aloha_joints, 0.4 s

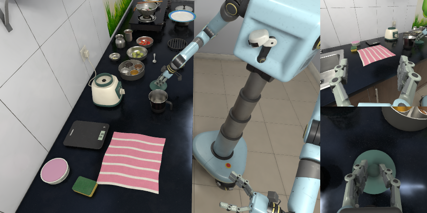R joints -25 36 108 0 -62 66, 327 -497 42, 41 -41 -82, -70 -71 1, 27. L joints 42 22 26 104 -89 64, 604 271 211, 36 -93 -7, -93 -35 -12, 104. Torso joints 613. Camera 940 308 941, -41 -52 -75, -79 62 0
[0.731, 0.390, 0.451, 1.809, -1.551, 1.109, 1.00, -0.441, 0.631, 1.883, -0.001, -1.081, 1.159, 0.26, 0.613]

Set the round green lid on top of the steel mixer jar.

[0.731, 0.390, 0.452, 1.809, -1.551, 1.109, 1.00, -0.465, 0.704, 1.968, 0.047, -1.136, 1.189, 0.00, 0.613]
